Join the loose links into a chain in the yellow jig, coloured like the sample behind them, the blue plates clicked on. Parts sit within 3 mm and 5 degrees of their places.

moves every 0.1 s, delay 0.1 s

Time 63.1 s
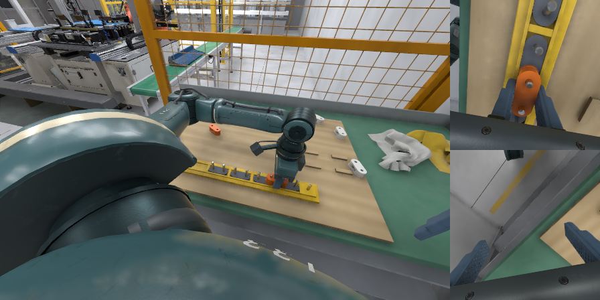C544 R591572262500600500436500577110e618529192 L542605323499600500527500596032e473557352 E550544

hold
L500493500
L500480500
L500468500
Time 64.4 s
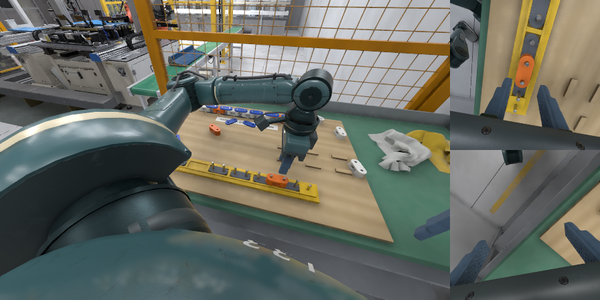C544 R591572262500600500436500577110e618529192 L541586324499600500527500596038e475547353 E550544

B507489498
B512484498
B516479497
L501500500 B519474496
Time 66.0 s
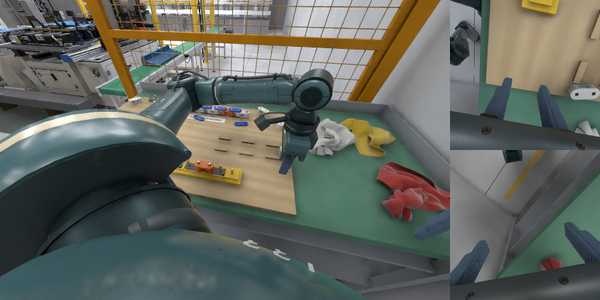C544 R591572262500600500436499577110e617529192 L541586323499600500527500596038e475547354 E550544

B507491499
hold
hold
hold
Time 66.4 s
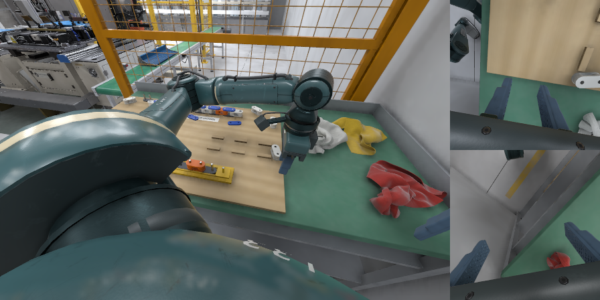C544 R591572262500600500436500577110e618529192 L541586323499600500527500596038e475547353 E550544

hold
hold
hold
hold
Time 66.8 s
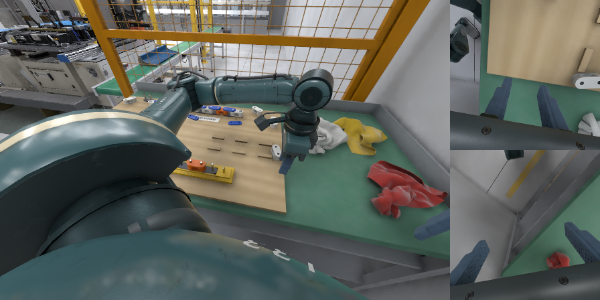C544 R591572262500600500436500577110e618529192 L542586323499600500527500596038e475547353 E550544

L502501510501504500500
L505502523501508500500
L507503538502514500500
L509505549504520500500
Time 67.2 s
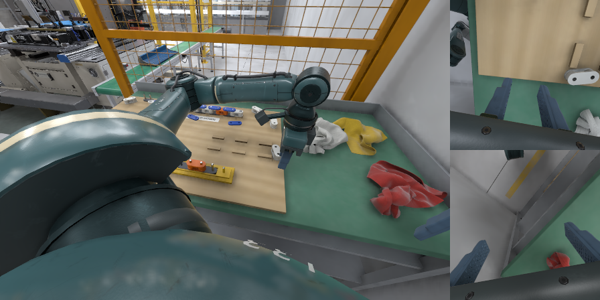C544 R591572262500600500436500577110e618529192 L543586330499600501535499594038e474547354 E550544

L511505555504524500500
L511505557505527501500
L511505556506528501500
L511504556506529502500
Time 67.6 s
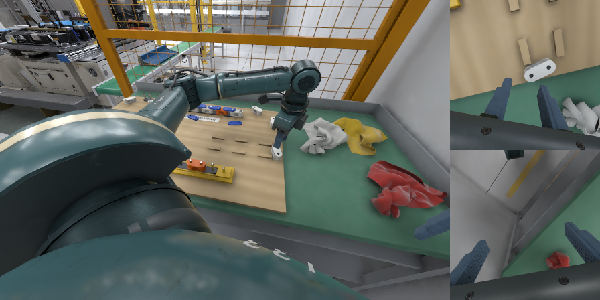C544 R591572262500600500436500577110e618529192 L547589354500600507567495574038e473547354 E550544

L511504556506529503500
L511504555506529503500
L511504556506529503500
L511504556506528503500e522493498
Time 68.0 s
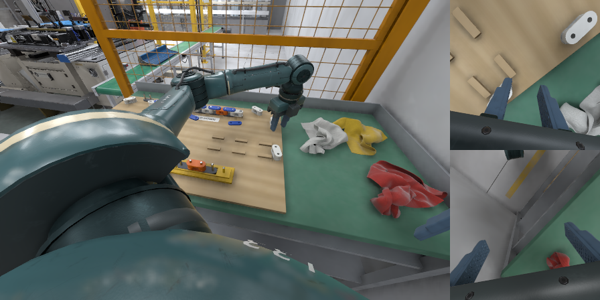C544 R591572262500600500436500577110e618529192 L552591378500599515592494538038e478546353 E550544

L511504555506526504500e525493495
L511504552505523504500e532495492
L510507544504518503500
L508509534504514502500
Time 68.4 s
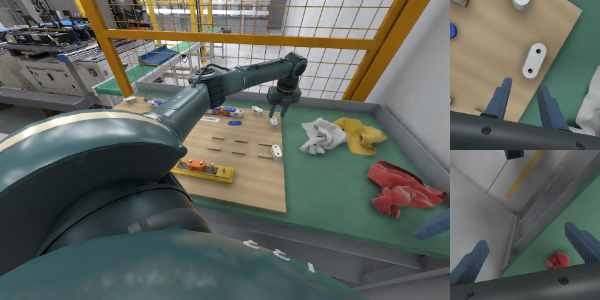C544 R591572262500600500436500577110e618529192 L556593401501598520600498502038e490543351 E550544

L505509521503509501500
L503508510502505501500
L502505504
L501502501501501500500
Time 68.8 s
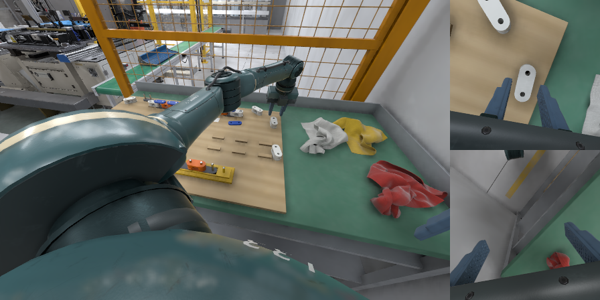C544 R591572262500600500436500577110e618529192 L558597409502597523600500490038e500544347 E550544

hold
hold
L501508499
L501517498501500499500
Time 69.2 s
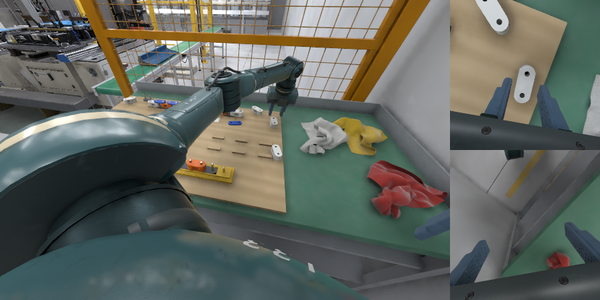C544 R591572262500600500436500577110e618529192 L558597409502597523599500490038e500544347 E550544

L501523498
L500524500
L500519499
L500511500
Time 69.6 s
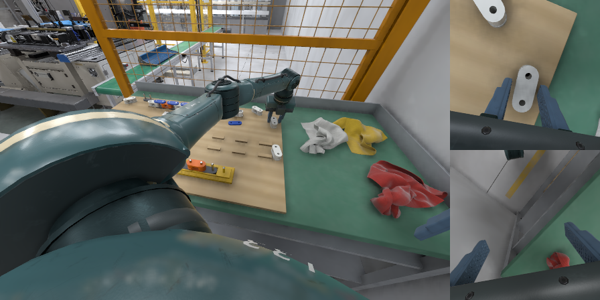C544 R591572262500600500436500577110e618529192 L558607408503597524599500490038e499548347 E550544

L500505500
hold
hold
hold
L500500500500500500462
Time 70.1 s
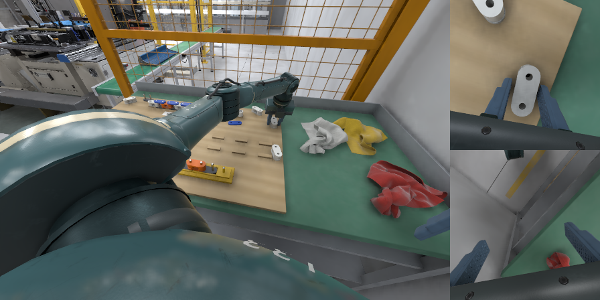C544 R591572262500600500436500577110e618529192 L559609408503597524599499490038e500550347 E550544

hold
hold
hold
L500496500
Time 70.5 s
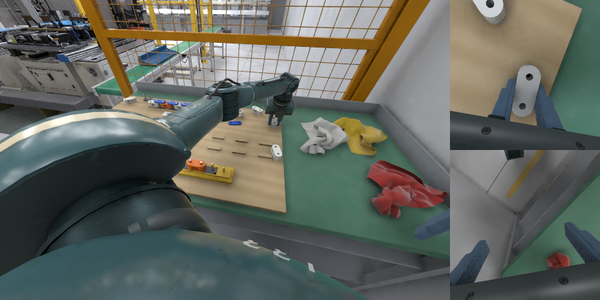C544 R591572262500600500436500577110e618529192 L559609408503597524599499490027e500550347 E550544

L500489500
L497476498500496500500
L491461494499490500500
L480459488498487500500e471481512
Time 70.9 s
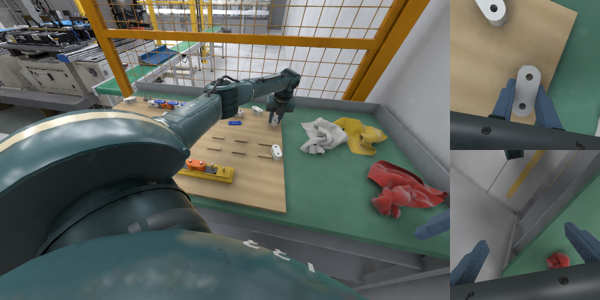C544 R591572262500600500436500577110e618529192 L558604408502597524600499492027e498548347 E550544

L469472480497485499500
L460484474497484499500
L454494469497482500500
L450499466497480500500
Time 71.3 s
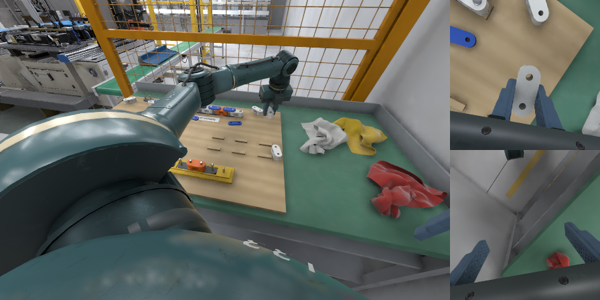C544 R591572262500600500436500577110e618529192 L546591400499598522599498514027e480543353 E550544

L449501465497479500500
L448501465497478500500e449496496
L449501465497478500500
L449500465497477501500
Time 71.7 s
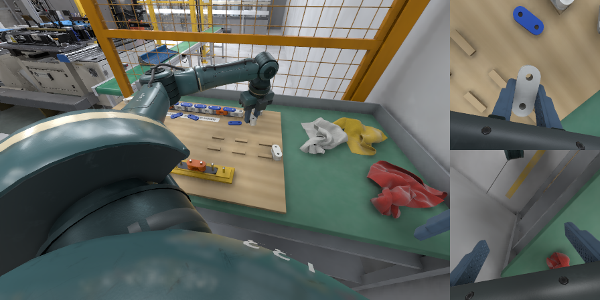C544 R591572262500600500436500577110e618529192 L524590385493598518590498544027e456543353 E550544

L449500466498477502500
L449501466499478502500
L449501466499478501500
L448500465499478501500
